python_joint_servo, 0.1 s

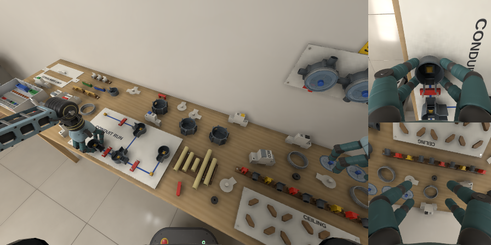R joints 93 113 -89 127 92 -94 -61, 293 -450 1068, -1 0 -100, 25 97 0, 58, tips 19 -37 131, 19 37 131, -19 37 131, -19 -37 131. L joints 64 65 -85 87 -100 71 -5, 471 388 884, -1 0 -100, 89 -46 0, 34, tips 19 25 131, 19 -25 131, -19 -24 131, -19 24 131. Torso joints 783. Base. Head 0 52. Camera 128 0 1476, 61 0 -79, 0 -100 0
right.servo_j([1.626, 1.964, -1.552, 2.221, 1.598, -1.644, -1.059])
right.gripper.move(0.058)
right.move_thumb(0.019, -0.037, 0.131)
right.move_index(0.019, 0.037, 0.131)
right.move_middle(-0.019, 0.037, 0.131)
right.move_ring(-0.019, -0.037, 0.131)
left.servo_j([1.116, 1.142, -1.489, 1.518, -1.743, 1.232, -0.086])
left.gripper.move(0.034)
left.move_thumb(0.019, 0.025, 0.131)
left.move_index(0.019, -0.025, 0.131)
left.move_middle(-0.019, -0.024, 0.131)
left.move_ring(-0.019, 0.024, 0.131)
torso.move(0.783)
base.move(0.000, 0.000, 0.000)
head.move(-0.001, 0.909)

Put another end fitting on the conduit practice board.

right.servo_j([1.592, 2.103, -1.588, 2.138, 1.565, -1.583, -1.056])
right.move_index(0.019, 0.038, 0.131)
right.move_ring(-0.019, -0.038, 0.131)
left.servo_j([1.119, 1.145, -1.488, 1.522, -1.742, 1.237, -0.085])
left.gripper.move(0.040)
left.move_thumb(0.019, 0.029, 0.131)
left.move_index(0.019, -0.029, 0.131)
left.move_middle(-0.019, -0.028, 0.131)
left.move_ring(-0.019, 0.028, 0.131)
